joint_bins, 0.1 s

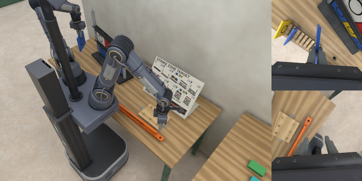R joints 55 5 -14 114 -9 43 -12, 171 -526 270, 0 1 -100, -78 -62 0, 46. L joints 63 13 34 102 -29 60 16, 354 460 322, 0 0 -100, 55 -84 0, 7. Torso joints 586. Base. Camera -383 -868 1227, 49 47 -73, 69 -73 -1

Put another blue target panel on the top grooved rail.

128 128 128 128 128 128 128 107 115 133 127 112 128 143 152 0 128 128 128 128
